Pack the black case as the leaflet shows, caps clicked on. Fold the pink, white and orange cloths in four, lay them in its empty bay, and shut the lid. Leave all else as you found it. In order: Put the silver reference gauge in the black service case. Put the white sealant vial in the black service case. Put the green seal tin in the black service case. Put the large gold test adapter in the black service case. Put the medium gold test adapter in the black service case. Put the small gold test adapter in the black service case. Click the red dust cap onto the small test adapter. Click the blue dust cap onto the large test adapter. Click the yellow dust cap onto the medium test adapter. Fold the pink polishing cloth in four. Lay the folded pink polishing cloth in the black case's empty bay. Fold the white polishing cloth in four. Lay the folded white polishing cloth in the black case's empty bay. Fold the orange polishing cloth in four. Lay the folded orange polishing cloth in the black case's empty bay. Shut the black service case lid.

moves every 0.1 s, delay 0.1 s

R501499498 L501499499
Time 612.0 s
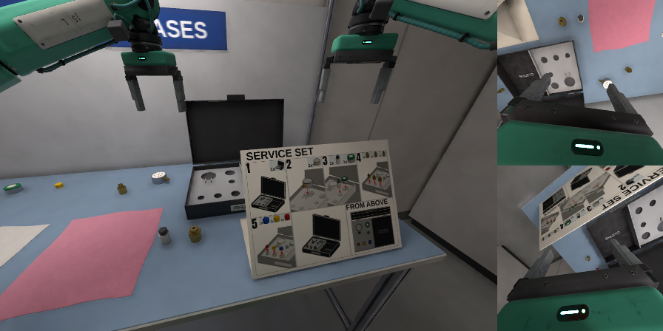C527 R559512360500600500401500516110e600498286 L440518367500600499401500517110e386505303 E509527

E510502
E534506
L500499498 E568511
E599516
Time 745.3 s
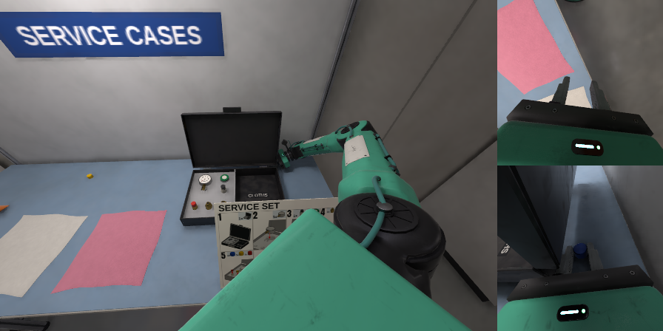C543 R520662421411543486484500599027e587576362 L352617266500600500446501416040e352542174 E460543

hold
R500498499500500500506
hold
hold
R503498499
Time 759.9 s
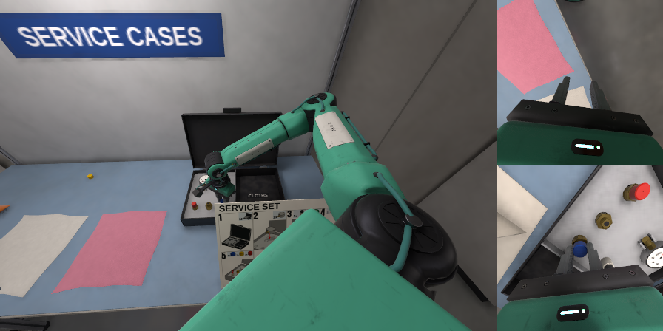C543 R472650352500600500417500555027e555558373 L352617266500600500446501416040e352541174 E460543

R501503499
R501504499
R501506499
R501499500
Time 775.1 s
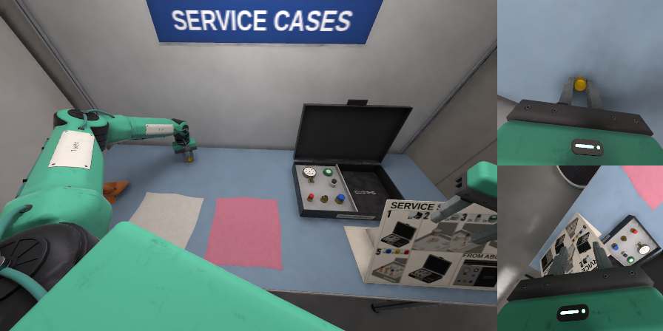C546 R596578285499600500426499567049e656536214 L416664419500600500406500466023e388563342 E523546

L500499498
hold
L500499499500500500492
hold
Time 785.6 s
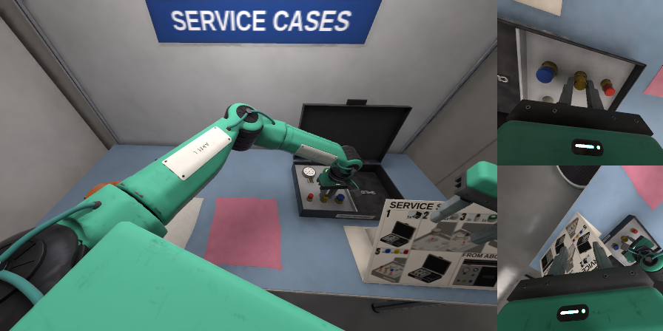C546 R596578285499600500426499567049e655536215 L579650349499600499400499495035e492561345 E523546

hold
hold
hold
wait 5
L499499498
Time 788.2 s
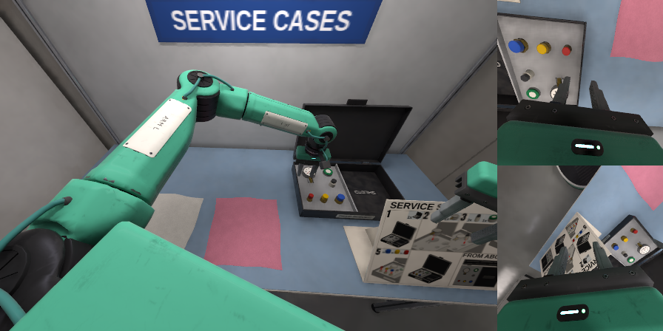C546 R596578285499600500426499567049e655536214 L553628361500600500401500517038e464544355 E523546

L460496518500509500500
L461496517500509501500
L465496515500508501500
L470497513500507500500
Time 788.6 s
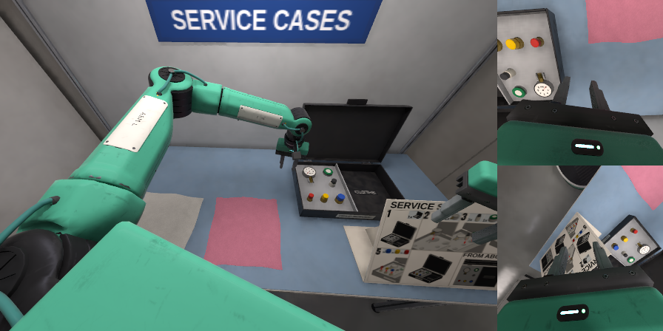C546 R596578285499600500426499567049e656536214 L535626370500600500405500532038e444543357 E523546

L478497509500505500500
L487498505
L494499502500501500500
hold
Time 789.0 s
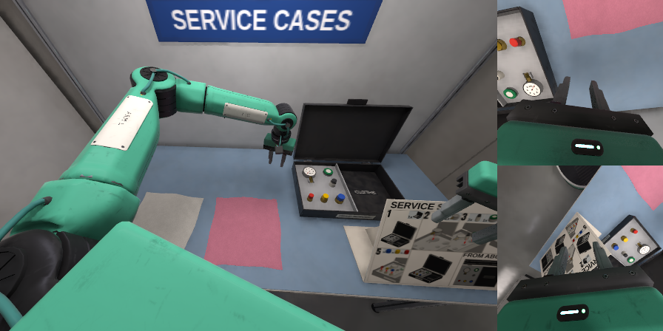C546 R596578285499600500426499567049e656536214 L527625374501600500407500537038e438544357 E523546

hold
hold
B499500501
B492500509
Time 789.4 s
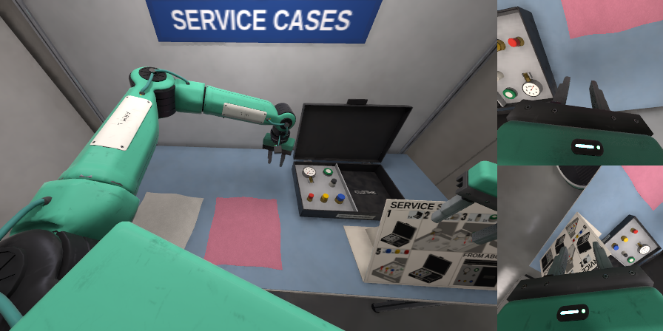C546 R596578285499600500426499567049e655536214 L527625374500600500407500538038e438544357 E523546

B480499525
B467497542
L495496496 B457495554
B450495561
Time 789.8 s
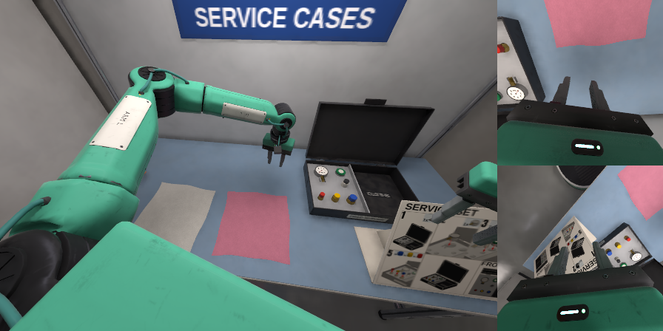C546 R595578284499600500426499567049e655536213 L526625373500600500407500538038e437543356 E523546

B449495563
B453495559
B460496550
B471498537
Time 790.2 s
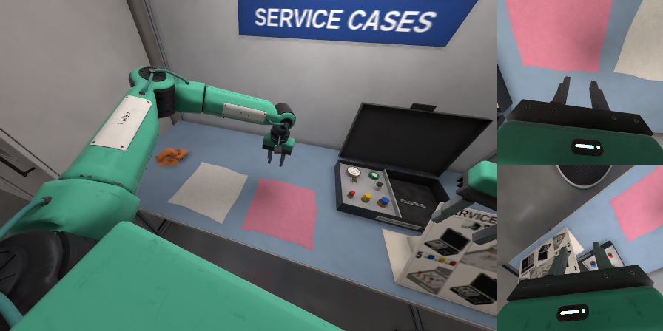C546 R596578285499600500426499567049e656536215 L527625375501600500407501538038e439544358 E523546

B485499520
hold
hold
hold
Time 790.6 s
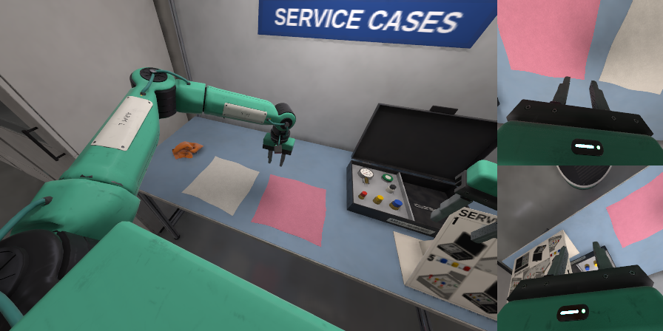C546 R596578286499600500426499567049e655536215 L527626375501600500407500538038e438544357 E523546

hold
hold
hold
hold
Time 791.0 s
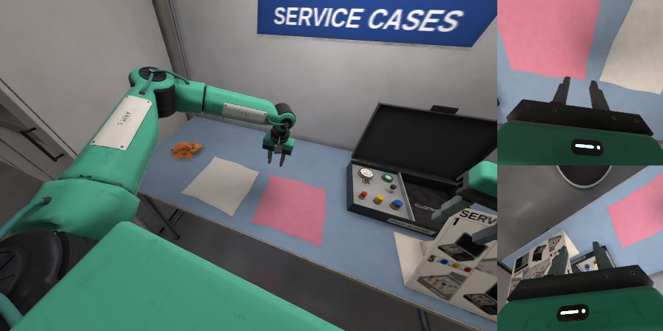C546 R596578285499600500426499567049e656536214 L527625374501600500407500538038e438544358 E523546

hold
hold
hold
E490500
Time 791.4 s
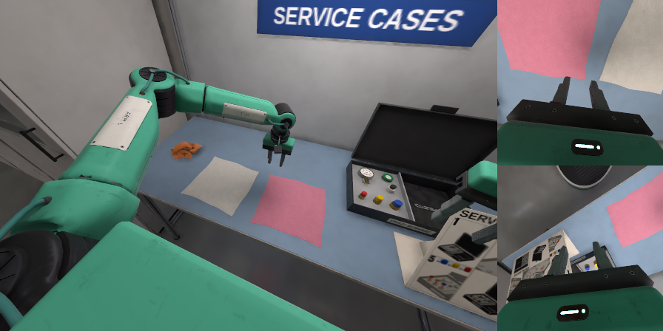C546 R596578285499600500426499567049e655536214 L527625374500600500407500538038e438544357 E523546

E466500
E438500
E420500
E423500
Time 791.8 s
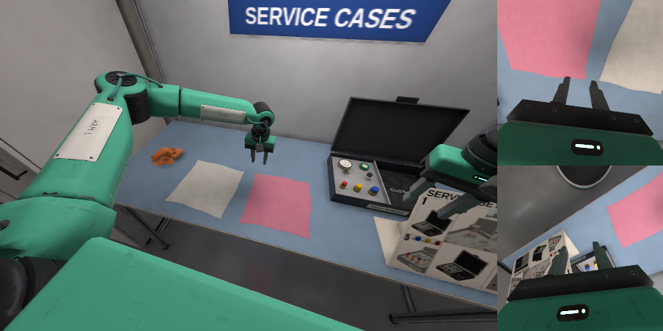C546 R583578304499600500413499550049e655536247 L496625377500600500402500518038e413544342 E511546

E447500
hold
hold
hold
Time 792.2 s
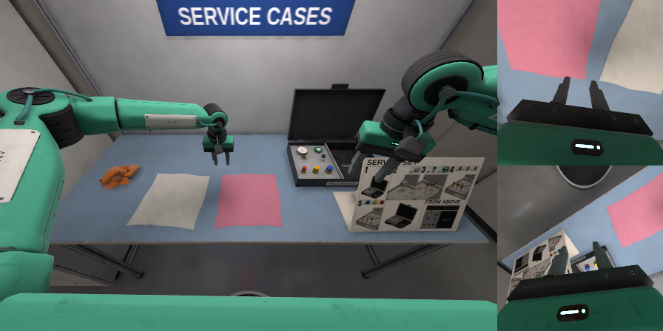C546 R568578318499600500406499533049e650536275 L470625374500600500400500499038e394544324 E500546

hold
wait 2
R496501502500499500500 L499500500
R492505506500498500500 L499501501
R486510513500496500500 L499504503
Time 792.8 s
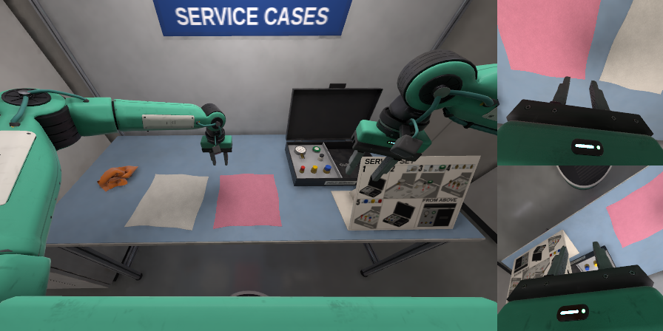C546 R567578319499600500405499532049e649536278 L469625374500600500400500499038e394544324 E500546

R480514519500494500500 L499506506
R476519525500493499500 L498508507
R473521528501492500500 L498509508
R472521528501491500500e476500534 L499509508
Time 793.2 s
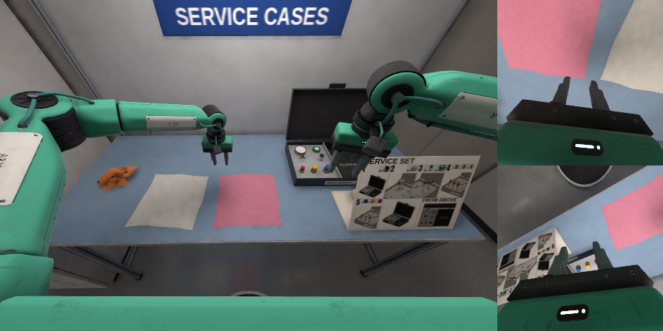C546 R559585327500600499403500525049e643535288 L469628377500600500400500499038e395546325 E500546

R472521528501491500500e473501534 L499508508500499500500
R472522528501491500500e472504533 L499508507
R472522528501491500500 L499508507
R473522529501491500500 L499508508
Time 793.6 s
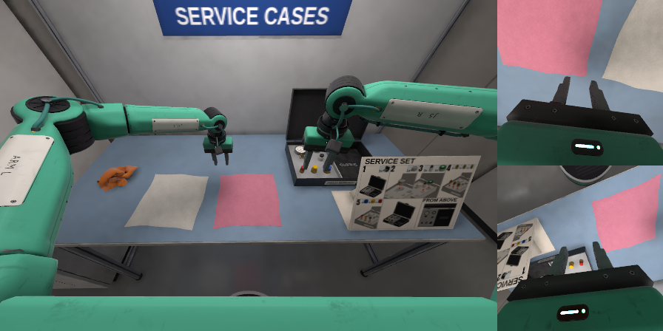C546 R547595340500600499401500511049e632536302 L469632380500600500400500498038e398549326 E500546

R475523530501492500500 L499508508
R478524531501494500500 L499509508
R480524532501496500500 L499510507
R483525533 L500510506
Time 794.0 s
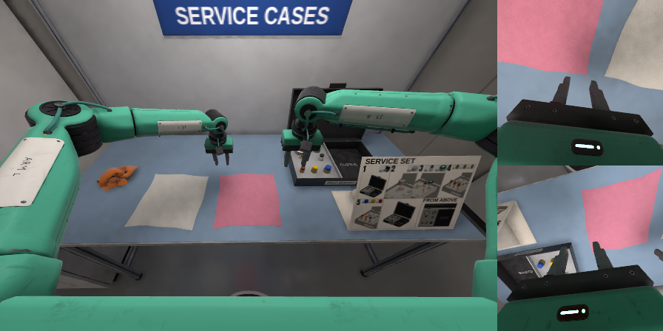C546 R535606355500600500400500499049e617542316 L469637385500600500400500498038e401552327 E500546

R486526534500499500496e474514519 L500510505500499500500
R488527534e473514518 L500511503
R489527534501500501494e474516516 L499511503
R489527534 L499512502
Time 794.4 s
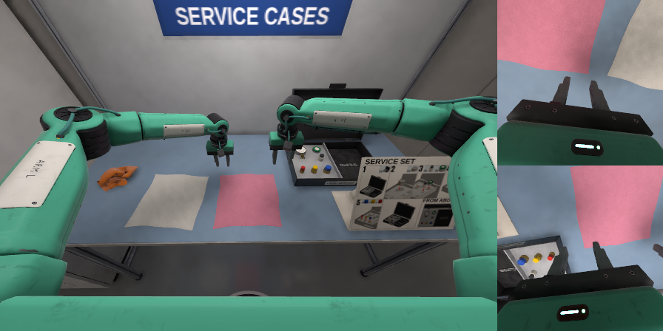C546 R529619370500600499400500497049e606549323 L469643387500600500400500497038e403556328 E500546

R489527534 L500512501
R489529533 L500512500
R491531529 L500512499
R494536521 L500512499
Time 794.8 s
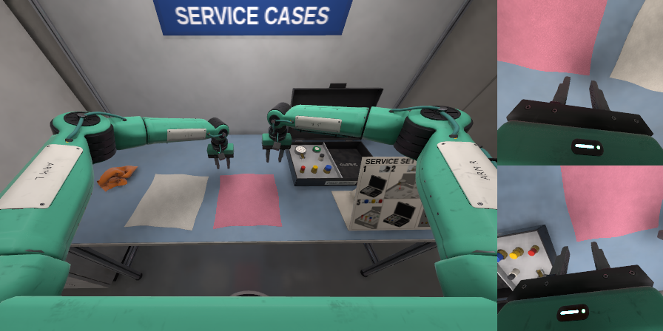C546 R524632385500600499400500497043e594557329 L469648388501600500400501497038e404559328 E500546

R497540513 L500511499
R499539506501500500497 L500510499
R500534501 L500509498
R501524499 L500506498
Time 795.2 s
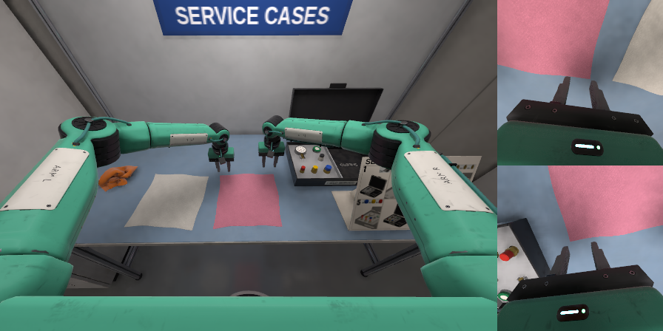C546 R522647390500600499400500497043e589565330 L469653388500600500400500497038e405562329 E500546

R501513499 L500503499
R500505499
hold
hold
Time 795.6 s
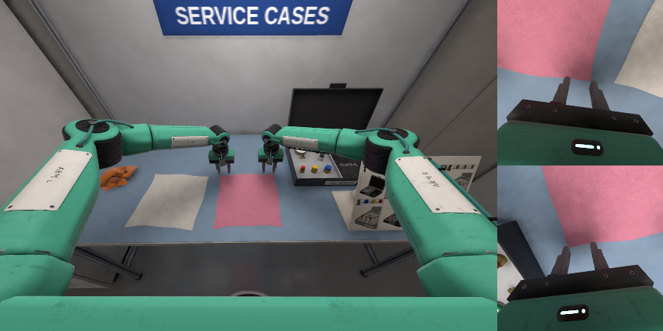C546 R522655390500600500400500497040e588569330 L469655388501600500400501497038e405563329 E500546

hold
hold
L501499499
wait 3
R500501499 L501501498
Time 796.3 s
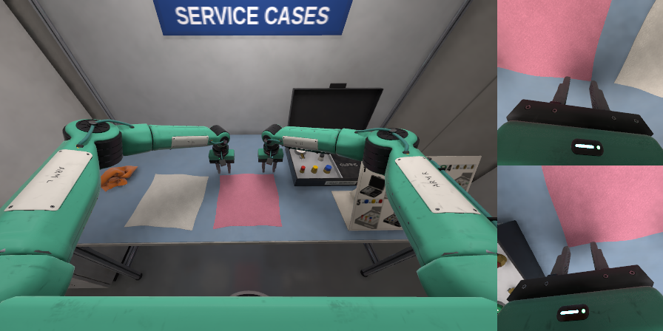C546 R522655391500600500400500497040e588569330 L469655388501600500400501497038e405563329 E500546

R500504499 L502503498
R499508499 L503507499500501501500
R499511500 L503510499
R499513500 L503512498
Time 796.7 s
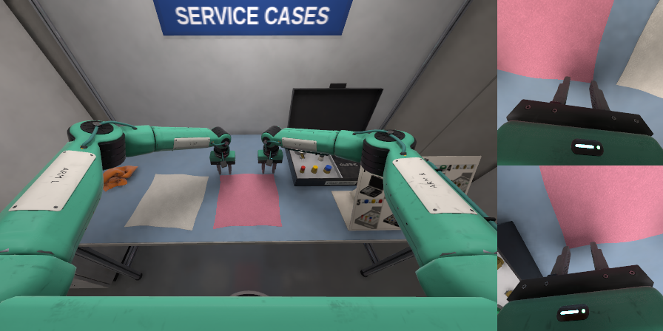C546 R522658391500600500400500498040e586571330 L470658388500600500400500498038e407565329 E500546

R500512499 L501512498
R500508498 L500509499501500500500
R500505498 L500505500
L500502499
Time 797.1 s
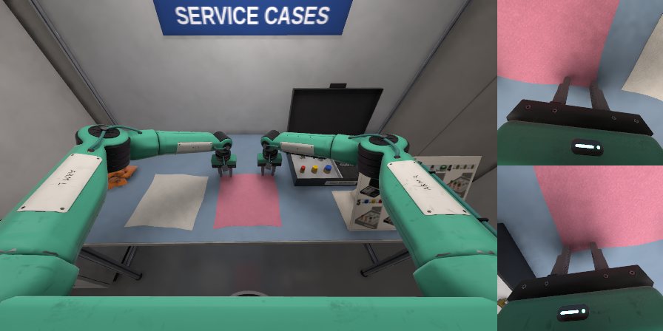C546 R522663391500600500400500498040e585574330 L470663388500600500400500498038e408568329 E500546

R500500499
hold
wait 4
R500499498
hold
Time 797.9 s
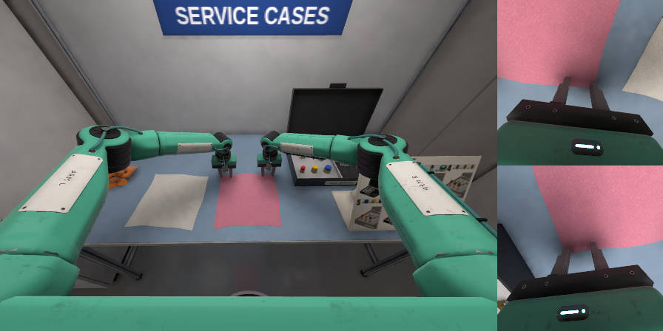C546 R522663391500600500400500497040e585574330 L470663388500600500400500498038e408568329 E500546

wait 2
R500500499 L500500499
R500501499 L500501499
R500502499 L500502498
R500502499 L500502498
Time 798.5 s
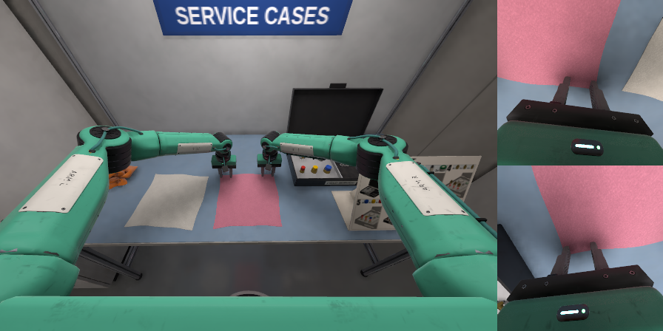C546 R522664391500600500400500497040e585575330 L470663388500600500400500498038e409568329 E500546

R500503499 L500502499
R500503499 L501502499
R500503499500501499500 L501502499
L500503499
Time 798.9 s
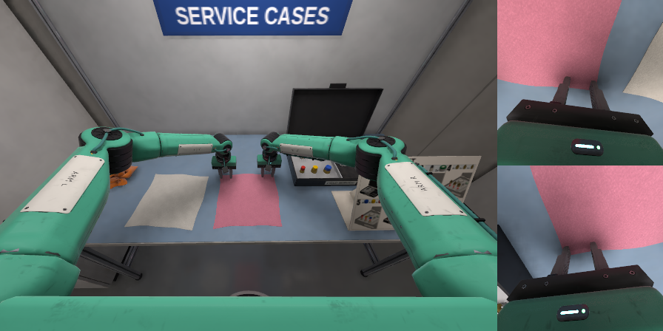C546 R522664391500600500400500498039e584575330 L470665388500600500400500498038e409569330 E500546

R500503499500500500495 L500503499500500500496
R499503499 L501503499
R499503499500500499494 L502503499500500501494
R498503499 L503503499
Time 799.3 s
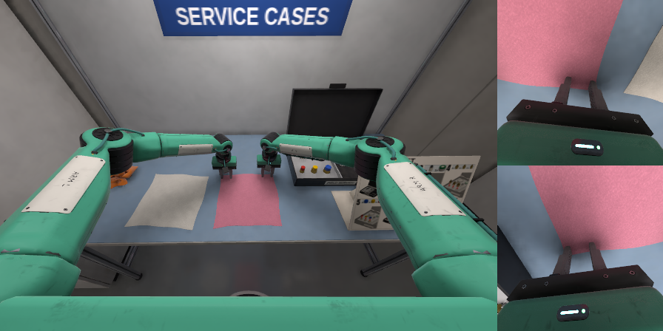C546 R521664391500600500400500498029e584575331 L471665388500600501400500498029e410569330 E500546

R498503499500500500495 L502502499500500500496
R498503499500500500500 L502502499
R498503498500500499495 L502502499500500500494
R497502498 L503502499
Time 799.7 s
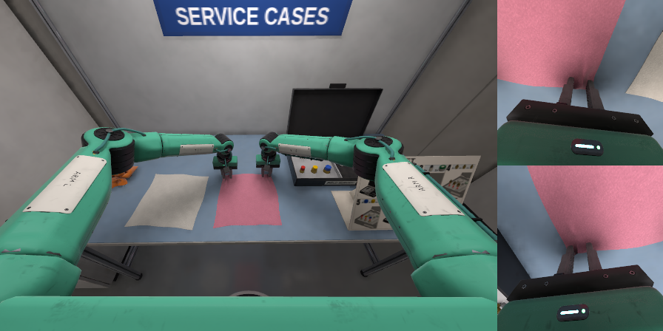C546 R520664391500600500400500498019e583575331 L472665388500600501400500498019e410569330 E500546

R498502499500500500495 L502502499499500501495
R498503499 L502502499
R499503499500500500496 L502502499500500500496
R498502499 L503502499
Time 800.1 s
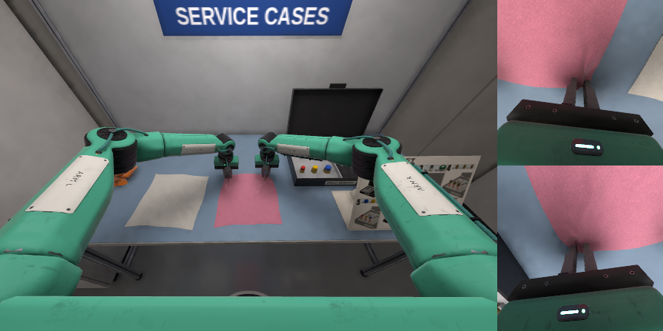C546 R519664391500600500400500498014e582576331 L473665388499600500400499498014e411570330 E500546

R498502499500500500497 L502502499500500500497
R497503499 L503502499
R497503498500500500495 L503502499
R497502498 L503503499
